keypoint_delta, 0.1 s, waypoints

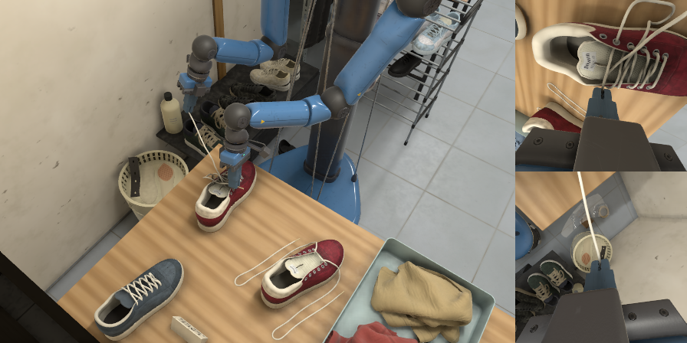R -210 1067 1035, -30 93 -20, -81 -36 -46, 3. L -51 1105 762, -5 94 -33, 47 31 82, 3. Base. Camera 2039, 1 81 59, 100 -2 0

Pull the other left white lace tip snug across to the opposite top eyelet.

R500500500496498498504501502 L499500500500498496504501504 B500500500
